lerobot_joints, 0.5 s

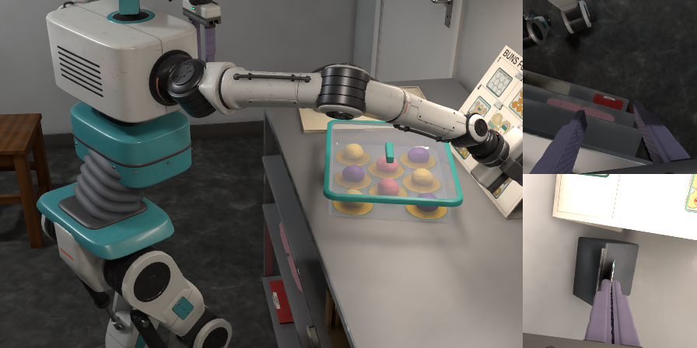R joints -53 110 18 65 -96 18 -48, 570 -745 121, 65 -41 -64, 54 -35 77, 0. L joints 96 47 -79 109 100 -103 54, 419 199 198, 0 0 -100, 17 98 0, 66. Torso joints 332. Base. Camera -749 -1276 901, 60 63 -49, 73 -69 0
{"right_j1.pos": -52.7, "right_j2.pos": 109.9, "right_j3.pos": 18.4, "right_j4.pos": 65.0, "right_j5.pos": -96.0, "right_j6.pos": 17.9, "right_j7.pos": -48.1, "right_grip.pos": 0, "left_j1.pos": 96.5, "left_j2.pos": 46.8, "left_j3.pos": -79.2, "left_j4.pos": 109.4, "left_j5.pos": 99.8, "left_j6.pos": -102.9, "left_j7.pos": 54.2, "left_grip.pos": 51, "t1.pos": 331.8, "forward.pos": 0.0, "left.pos": 0.0, "turn_left.pos": 0.0}

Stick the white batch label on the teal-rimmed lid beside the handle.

{"right_j1.pos": -24.8, "right_j2.pos": 95.0, "right_j3.pos": 13.4, "right_j4.pos": 90.5, "right_j5.pos": -127.4, "right_j6.pos": 43.5, "right_j7.pos": -30.8, "right_grip.pos": 0, "left_j1.pos": 96.4, "left_j2.pos": 46.8, "left_j3.pos": -79.3, "left_j4.pos": 109.4, "left_j5.pos": 99.7, "left_j6.pos": -102.9, "left_j7.pos": 54.1, "left_grip.pos": 51, "t1.pos": 332.3, "forward.pos": 0.3, "left.pos": 0.0, "turn_left.pos": 0.0}
